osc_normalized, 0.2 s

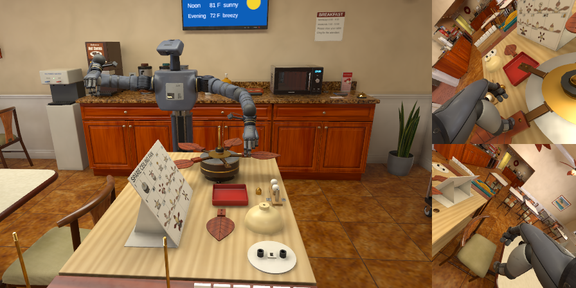R 520 -370 1178, 18 0 -98, 98 0 18, 44, tips 15 17 124, 24 76 126, 6 77 126, -10 41 66, -22 39 60. L 718 477 906, 0 1 -100, -100 -1 0, 44, tips 15 -17 124, 24 -76 125, 6 -77 126, -10 -40 66, -21 -40 59. Base. Camera 2168 406 1437, -95 -6 -32, -6 100 -1

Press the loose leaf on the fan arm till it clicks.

[0.000, 0.000, 0.000, 0.000, 0.000, 0.000, 0.08, 0.000, 0.000, 0.000, 0.000, 0.000, 0.000, 0.000, 0.000, 0.000, 0.000, 0.000, 0.000, 0.000, 0.000, 0.000, -0.001, 0.002, -0.049, 0.000, 0.000, 0.000, 0.07, 0.000, 0.000, 0.000, 0.000, 0.000, 0.000, 0.000, 0.000, 0.000, 0.000, 0.000, 0.000, 0.000, 0.000, 0.000, 0.000, 0.000, 0.000]
